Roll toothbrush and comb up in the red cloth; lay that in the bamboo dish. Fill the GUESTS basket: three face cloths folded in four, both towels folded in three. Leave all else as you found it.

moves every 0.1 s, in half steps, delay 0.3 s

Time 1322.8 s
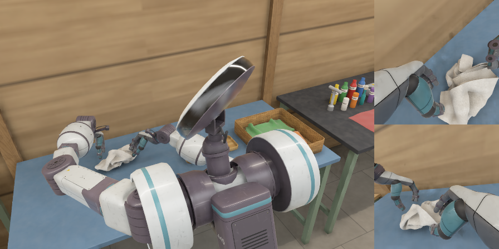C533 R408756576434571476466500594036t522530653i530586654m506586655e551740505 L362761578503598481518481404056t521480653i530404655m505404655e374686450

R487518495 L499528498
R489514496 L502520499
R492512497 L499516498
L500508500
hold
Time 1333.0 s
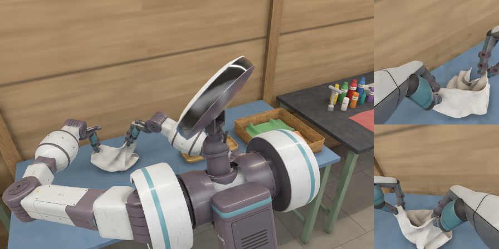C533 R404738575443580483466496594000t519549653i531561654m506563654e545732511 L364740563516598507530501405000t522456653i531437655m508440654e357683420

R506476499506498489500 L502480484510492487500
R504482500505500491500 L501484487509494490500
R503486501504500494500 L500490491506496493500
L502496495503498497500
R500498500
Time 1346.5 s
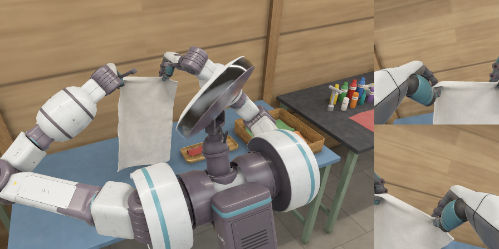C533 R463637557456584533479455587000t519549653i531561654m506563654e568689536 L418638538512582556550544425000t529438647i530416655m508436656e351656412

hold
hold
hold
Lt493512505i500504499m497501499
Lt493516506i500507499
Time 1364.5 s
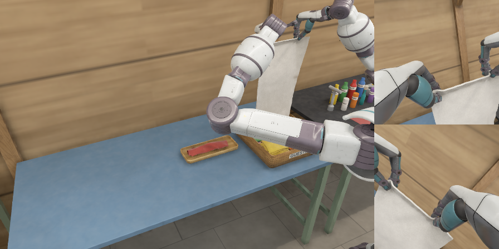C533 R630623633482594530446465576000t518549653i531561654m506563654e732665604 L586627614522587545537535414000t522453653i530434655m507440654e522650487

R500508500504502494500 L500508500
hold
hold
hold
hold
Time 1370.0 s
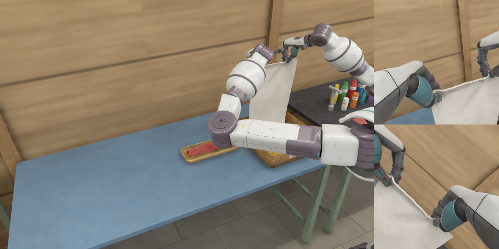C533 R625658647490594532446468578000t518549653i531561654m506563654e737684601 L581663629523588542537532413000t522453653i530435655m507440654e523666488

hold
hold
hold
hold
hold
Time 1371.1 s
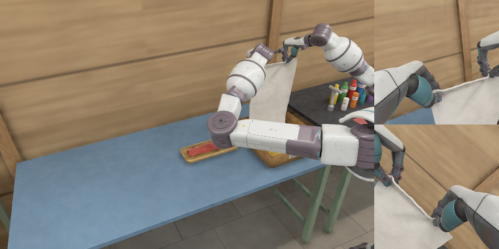C533 R624659648490594532446468578000t518549653i531561654m506563654e737684600 L580663629523588542537532413000t522453653i530434655m507440654e523667488

R490516522500498500500 L491516515500496500500
R490516522500498500500e500502500 L491516515
R490518522e500502500 L492518517
R491518524500498500500 L490518517498500501500
R490518522 L488518518
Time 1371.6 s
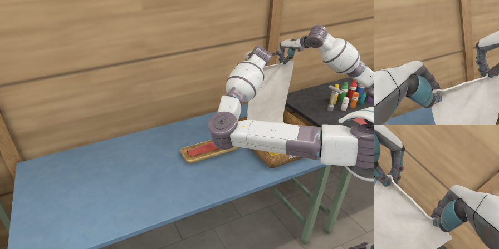C533 R622663653491595531444469577000t518549653i531561654m506563654e735685600 L579667633522588542539532414000t522453653i530434655m507440654e524669490

R490518522 L489516520499500498500e503500507
R488518523499500498500 L489518520
R488514523 L489514520
R488514523 L488516523498500501500
R491516524500500500500 L488516523497500499500
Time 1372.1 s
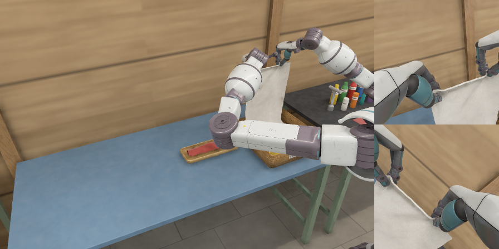C533 R619668659490595531443469576000t518549653i531561654m506563654e734687600 L576673638523588541539530413000t522453653i530434655m507440654e526670493

R491516524 L489516525
R491518524499500498500 L488516523
R490518522 L488518523500498500500
R489518520499500498500 L489518520
R492520517 L491520519497500499500
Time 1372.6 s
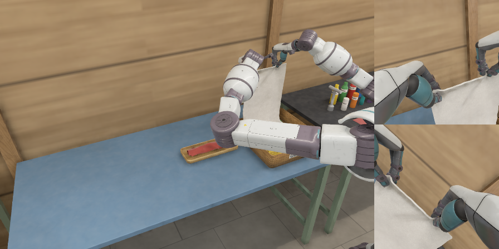C533 R616672666491595530443471577000t518549653i531561654m506563654e731687600 L573677644524589540540529413000t522453653i530434655m507440654e528672496

R496522511 L494522511
R501524502 L499524503e498504496
R506520489 L506520489
R510514478500500500500e521508497 L510512478
R513510475 L511510471
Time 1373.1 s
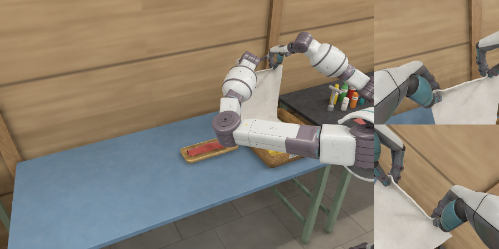C533 R613678670492596528442472577000t518549653i531561654m506563654e728688600 L571682649524589539540527413000t522453653i530434655m507440654e530674500

R515510474 L512510473
R513512475 L513514475
R512514477 L511516475
R512516477 L509516476
R511518475 L510516478
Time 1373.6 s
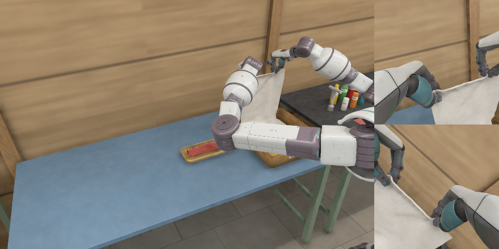C533 R616682665492595529443472577000t518549653i531561654m506563654e733692599 L573687644524589539540528413000t522453653i530434655m507440654e528675495

R512518477 L512516477
R511520480 L509518476
R511518480 L510520478
R510520478 L510520478
R510520478 L511520480e495504483
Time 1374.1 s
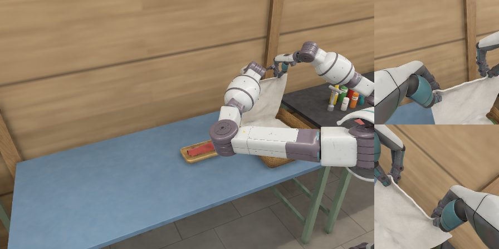C533 R619687659492595529443472577000t518549653i531561654m506563654e737696597 L576691637524589539540528413000t522453653i530434655m507440654e526678490

R511520480 L509520481e495502483
R511520480 L509520481
R509524481 L508524479
R508520483 L507520482
R507518486 L507518486
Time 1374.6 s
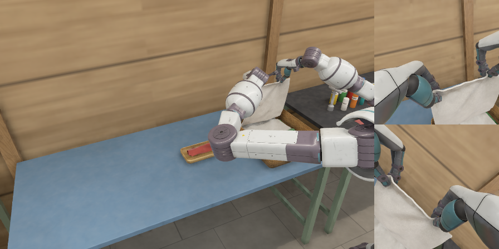C533 R622692653492595529443472577000t518549653i531561654m506563654e742700595 L579696632524589539540528413000t522453653i530434655m507440654e525680486

R506516489 L506514489
R506510493 L503510492
R503504497
L499502498
hold
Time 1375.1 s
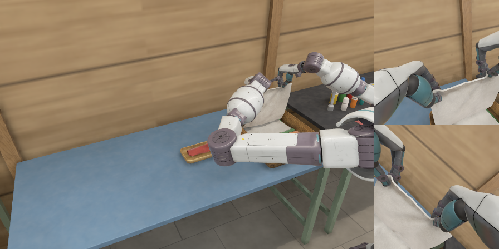C533 R624697649492595529443472577000t518549653i531561654m506563654e745704593 L581702627524589539540527413000t522453653i530434655m507440654e524683482

hold
L500500500
hold
hold
hold
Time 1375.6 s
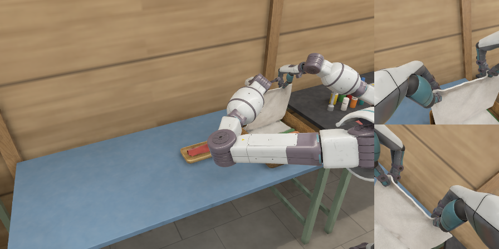C533 R624698648492596528443472577000t518549653i531561654m506563654e746704593 L581703627524589539540527413000t522453653i530434655m507440654e524683482

hold
hold
hold
hold
hold
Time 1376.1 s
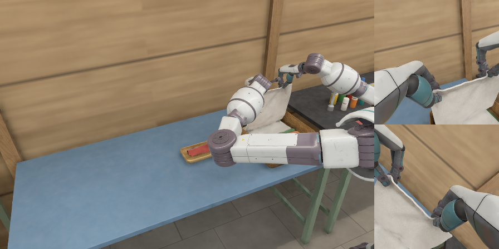C533 R624698648492596528443472577000t518549653i531561654m506563654e746704593 L581703627524589539540527413000t522453653i530434655m507440654e524683482

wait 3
R503506497 L500504496
R505510491 L503510492
R506514489 L505514487
R507516486 L508516483
R508520483 L508518483
R510520483 L508520483
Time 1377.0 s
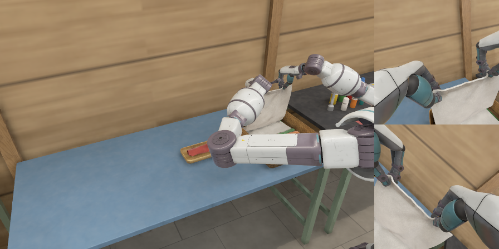C533 R625699647492595529443472577000t518549653i531561654m506563654e746705592 L582704626524589539540527413000t522453653i530434655m507440654e524684481

R510520483e518506496 L510520483
R510520483 L510520483e497504488
R509520481 L508520483e496502486
R509518481 L507516482e498506486
R509522481497498499500 L509522481500500500500e499508487
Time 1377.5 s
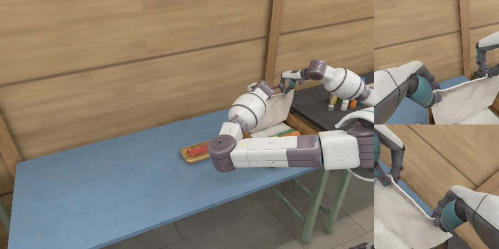C533 R627705642492595529443472577000t518549653i531561654m506563654e750708590 L584710621524589539540527413000t522453653i530434655m507440654e523687478

R508520483 L507520482
R510518483 L509518481
R509516481 L509518481
R511516480 L509518481
R511518480 L511516480
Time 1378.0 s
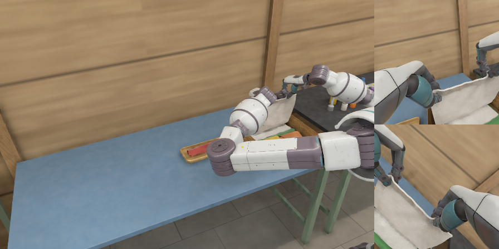C533 R629710637492596528442473577000t518549653i531561654m506563654e754711588 L587715616524589539540528413000t522453653i530434655m507440654e523688474

R511516480 L510514478
R511516480 L510516478
R510516478 L511516480
R509516481 L509516481
R509520485 L508520483
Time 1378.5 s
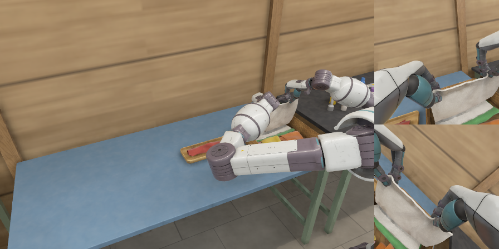C533 R632715632492596528442473577000t518549653i531561654m506563654e758714585 L589719610524589539540528413000t522453653i530434655m507440654e522691470

R506524489 L506524489
R501524497 L499524498e501504497
R495524509 L494524507e502500504
R492522517499500498500 L491520515498500501500
R491520519 L490518517497500499500
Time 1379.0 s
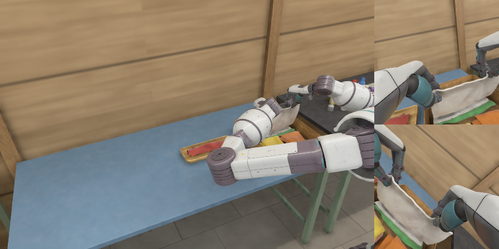C533 R634720627492596528442473577000t518549653i531561654m506563654e761717582 L592725606524589539540528413000t522453653i530434655m507440654e522694466

R491518519499500498500 L491516519
R492520517 L493516518
R491518519 L492516517498500501500
R491518519497500499500 L489518516497500499500
R491518519e493496503 L490518517
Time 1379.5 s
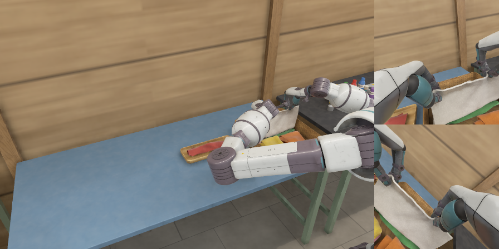C533 R632726632493596527442474577000t518549653i531561654m506563654e760719582 L589730611524589538541526412000t522453653i530434655m507440654e523695468

R491518519 L490518517
R492518521 L491516519500500500500
R491518519499500498500 L491516519497500499500
R491516519 L490514517
R489516520 L488514518
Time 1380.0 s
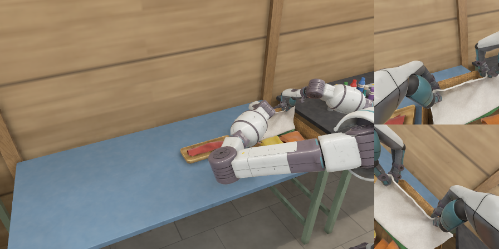C533 R629731637494597525442476578000t518549653i531561654m506563654e757719582 L587735615525590537541525412000t522453653i530434655m507440654e525696471

R491516519499500498500 L492514517
R492512517 L494510516499500498500
R495508513 L494506511
R498506510 L493504510498498501500
R498502505 L497502503
